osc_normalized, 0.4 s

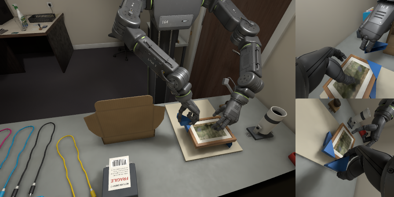R 624 -90 146, 23 -28 -93, 26 94 -22, 33, tips 12 15 104, 20 61 105, 4 60 105, -8 35 47, -18 35 43. L 648 34 148, -19 -37 -91, -87 50 -2, 61, tips 13 -3 105, 20 -76 106, 5 -76 106, -8 -34 56, -18 -33 50. Base. Camera 985 -326 650, -72 14 -68, 18 98 0

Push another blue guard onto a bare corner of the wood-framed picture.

[0.025, -0.001, -0.016, 0.000, 0.003, 0.000, 0.55, 0.000, 0.000, 0.000, 0.000, 0.000, 0.000, 0.000, 0.000, 0.000, 0.000, 0.000, 0.000, 0.000, 0.000, 0.000, 0.026, -0.001, -0.017, 0.000, 0.000, 0.000, -0.51, 0.000, 0.000, 0.000, 0.000, 0.000, 0.000, 0.000, 0.000, 0.000, 0.000, 0.000, 0.000, 0.000, 0.000, 0.000, 0.409, -0.014, 0.009]
